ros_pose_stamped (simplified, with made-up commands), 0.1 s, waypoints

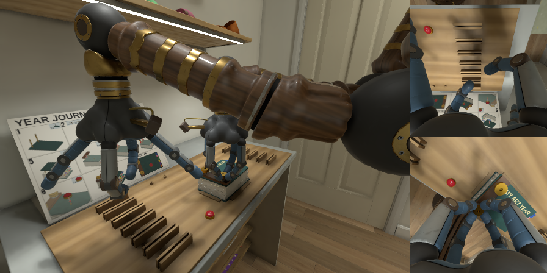R 518 74 896, 0 0 -100, -6 -100 0, 18, tips 0 -19 178, 19 0 178, 0 19 179, -19 0 178. L 586 335 956, -1 0 -100, -71 71 1, 38, tips 0 29 163, 146 0 158, 0 -29 163, -146 0 157. Base. Camera 249 504 1168, 59 -75 -30, -79 -61 -1
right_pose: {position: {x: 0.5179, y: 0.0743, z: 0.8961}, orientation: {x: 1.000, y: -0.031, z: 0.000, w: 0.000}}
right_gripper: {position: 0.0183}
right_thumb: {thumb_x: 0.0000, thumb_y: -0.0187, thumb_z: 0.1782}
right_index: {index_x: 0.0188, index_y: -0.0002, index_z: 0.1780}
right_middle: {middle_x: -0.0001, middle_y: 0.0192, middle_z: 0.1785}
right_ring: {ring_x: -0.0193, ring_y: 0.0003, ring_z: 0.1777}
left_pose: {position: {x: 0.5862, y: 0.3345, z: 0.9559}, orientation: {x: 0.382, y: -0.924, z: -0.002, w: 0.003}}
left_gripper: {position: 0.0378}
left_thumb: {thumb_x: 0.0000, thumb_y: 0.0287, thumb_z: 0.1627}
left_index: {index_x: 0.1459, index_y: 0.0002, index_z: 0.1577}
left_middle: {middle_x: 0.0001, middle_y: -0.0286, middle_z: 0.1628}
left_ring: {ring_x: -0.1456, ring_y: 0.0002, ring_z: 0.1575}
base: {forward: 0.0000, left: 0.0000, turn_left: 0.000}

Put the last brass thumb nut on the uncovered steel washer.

right_pose: {position: {x: 0.5182, y: 0.0743, z: 0.8955}, orientation: {x: 1.000, y: -0.024, z: -0.004, w: 0.000}}
right_gripper: {position: 0.0033}
right_thumb: {thumb_x: 0.0000, thumb_y: -0.0087, thumb_z: 0.1722}
right_index: {index_x: 0.0048, index_y: -0.0002, index_z: 0.1700}
right_middle: {middle_x: -0.0012, middle_y: 0.0052, middle_z: 0.1705}
right_ring: {ring_x: -0.0063, ring_y: -0.0007, ring_z: 0.1707}
left_pose: {position: {x: 0.5862, y: 0.3340, z: 0.9562}, orientation: {x: 0.380, y: -0.925, z: -0.002, w: 0.001}}
left_gripper: {position: 0.0375}
left_thumb: {thumb_x: 0.0000, thumb_y: 0.0288, thumb_z: 0.1626}
left_index: {index_x: 0.1458, index_y: 0.0002, index_z: 0.1577}
left_middle: {middle_x: 0.0001, middle_y: -0.0288, middle_z: 0.1627}
left_ring: {ring_x: -0.1457, ring_y: 0.0002, ring_z: 0.1574}
base: {forward: -0.0003, left: -0.0006, turn_left: 0.000}
